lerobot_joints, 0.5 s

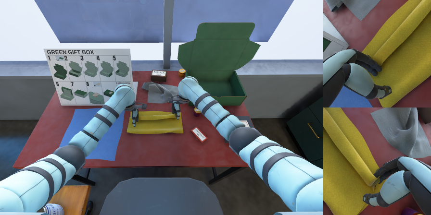R joints 44 11 -31 61 66 -99 50, 489 -76 835, -52 0 -85, 83 24 -51, 34, tips 12 16 104, 18 63 106, 4 63 105. L joints 33 14 -25 76 60 -112 67, 453 133 827, -53 -1 -85, -85 0 53, 34, tips 13 -16 105, 18 -62 105, 4 -62 105. Torso joints 344. Base. Head 0 52. Camera 88 0 1465, 58 0 -81, 0 -100 0
{"right_j1.pos": 43.7, "right_j2.pos": 11.0, "right_j3.pos": -30.8, "right_j4.pos": 60.5, "right_j5.pos": 65.5, "right_j6.pos": -98.7, "right_j7.pos": 50.4, "right_grip.pos": 43, "right_thumb_x.pos": 12.5, "right_thumb_y.pos": 15.7, "right_thumb_z.pos": 104.4, "right_index_x.pos": 17.9, "right_index_y.pos": 62.7, "right_index_z.pos": 105.5, "right_middle_x.pos": 3.7, "right_middle_y.pos": 62.6, "right_middle_z.pos": 105.1, "left_j1.pos": 32.6, "left_j2.pos": 13.6, "left_j3.pos": -25.4, "left_j4.pos": 76.0, "left_j5.pos": 59.9, "left_j6.pos": -112.4, "left_j7.pos": 66.8, "left_grip.pos": 42, "left_thumb_x.pos": 13.1, "left_thumb_y.pos": -16.1, "left_thumb_z.pos": 104.5, "left_index_x.pos": 17.6, "left_index_y.pos": -62.4, "left_index_z.pos": 105.3, "left_middle_x.pos": 3.6, "left_middle_y.pos": -62.4, "left_middle_z.pos": 105.5, "t1.pos": 343.8, "forward.pos": 0.0, "left.pos": 0.0, "turn_left.pos": 0.0, "pan.pos": -0.1, "tilt.pos": 52.1}

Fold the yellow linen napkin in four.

{"right_j1.pos": 43.9, "right_j2.pos": 10.9, "right_j3.pos": -30.8, "right_j4.pos": 60.1, "right_j5.pos": 65.5, "right_j6.pos": -98.5, "right_j7.pos": 50.2, "right_grip.pos": 42, "right_thumb_x.pos": 12.5, "right_thumb_y.pos": 16.0, "right_thumb_z.pos": 104.4, "right_index_x.pos": 18.0, "right_index_y.pos": 63.2, "right_index_z.pos": 105.5, "right_middle_x.pos": 3.4, "right_middle_y.pos": 63.0, "right_middle_z.pos": 105.4, "left_j1.pos": 33.3, "left_j2.pos": 13.5, "left_j3.pos": -25.3, "left_j4.pos": 74.7, "left_j5.pos": 59.8, "left_j6.pos": -111.7, "left_j7.pos": 66.0, "left_grip.pos": 42, "left_thumb_x.pos": 12.9, "left_thumb_y.pos": -15.6, "left_thumb_z.pos": 104.8, "left_index_x.pos": 17.2, "left_index_y.pos": -62.9, "left_index_z.pos": 105.3, "left_middle_x.pos": 3.6, "left_middle_y.pos": -63.6, "left_middle_z.pos": 105.6, "t1.pos": 343.8, "forward.pos": -0.2, "left.pos": -0.2, "turn_left.pos": 0.0, "pan.pos": -0.1, "tilt.pos": 52.1}
